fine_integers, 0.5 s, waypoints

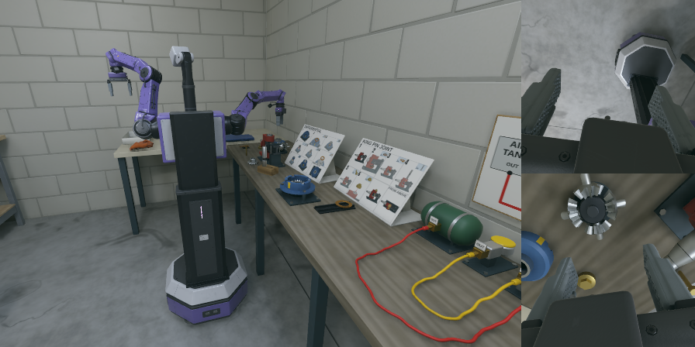R 492 -663 237, -1 1 -100, -81 58 1, 70. L 421 395 482, 0 0 -100, 0 -100 0, 94. Base. Camera -1413 26 556, 91 -25 -34, -27 -96 -1
49158,-66299,23689,14271,-27883,-178,7049,42100,39502,48190,-31412,5,61,9400,0,0,0

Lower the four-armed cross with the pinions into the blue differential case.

48807,-66342,23865,14292,-27924,-74,7049,41610,39518,48385,-31414,1,3,9400,2599,-1,-22
